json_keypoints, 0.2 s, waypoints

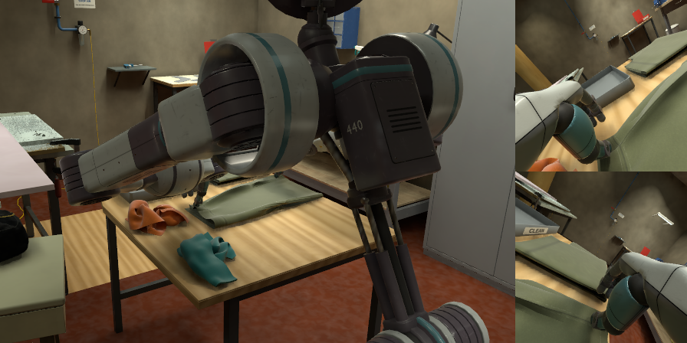R 924 -491 764, 38 0 -93, 93 0 38, 39, tips 21 28 153, 30 88 155, 6 88 154. L 820 -75 758, 32 -1 -95, -95 1 -32, 39, tips 21 -28 153, 30 -88 155, 6 -88 154. Base. Camera -604 647 1372, 78 -54 -31, -56 -83 3
{"right": {"points": [878.1, -491.8, 875.3, 896.1, -491.2, 753.0, 951.1, -491.3, 775.5], "thumb": [20.9, 28.4, 153.1], "index": [29.8, 87.9, 154.6], "middle": [5.7, 88.4, 154.4]}, "left": {"points": [781.5, -74.4, 871.1, 792.0, -75.1, 747.9, 848.3, -75.4, 767.1], "thumb": [21.0, -28.4, 153.1], "index": [29.9, -88.2, 154.7], "middle": [5.8, -88.3, 154.3]}, "base": [0.0, 0.0, 0.000]}

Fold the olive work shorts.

{"right": {"points": [870.9, -492.1, 868.9, 905.7, -491.7, 750.3, 957.0, -491.7, 780.2], "thumb": [21.1, 28.1, 153.2], "middle": [5.8, 87.5, 154.4]}, "left": {"points": [788.5, -75.3, 869.5, 801.3, -75.3, 746.4, 857.7, -75.7, 766.9], "thumb": [21.1, -27.8, 153.2], "index": [29.8, -87.3, 154.7], "middle": [5.8, -88.3, 154.2]}}
